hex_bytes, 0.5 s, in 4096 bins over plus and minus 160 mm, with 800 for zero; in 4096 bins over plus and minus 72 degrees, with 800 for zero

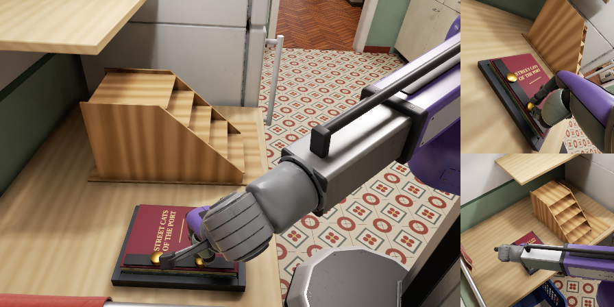R -30 510 353, -1 100 0, -35 0 94, 4, tips 10 36 120, 22 53 120, 10 57 122, -8 29 69, -16 30 59. Base. Camera 576, 3 62 79, 100 -4 0

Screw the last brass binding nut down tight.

8048057F5801802BFDFFF80581B7F68008008008008008008038037CF7F980A7EB800800800
